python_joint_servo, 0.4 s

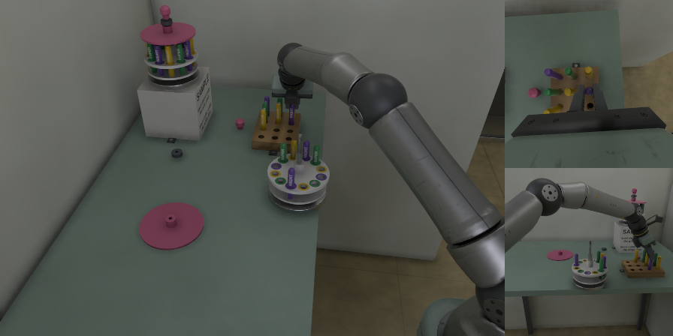R joints 42 53 -24 57 3 47 34, 450 -651 99, 2 -50 -87, -100 -4 0, 15. Torso joints 464. Base. Camera 378 486 767, 13 -77 -62, -99 -15 -2
arm.servo_j([0.732, 0.933, -0.420, 0.992, 0.053, 0.820, 0.585])
arm.gripper.move(0.015)
torso.move(0.464)
base.move(0.000, 0.000, 0.000)

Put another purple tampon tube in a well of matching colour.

arm.servo_j([0.701, 0.873, -0.434, 0.910, 0.040, 0.966, 0.597])
arm.gripper.move(0.014)
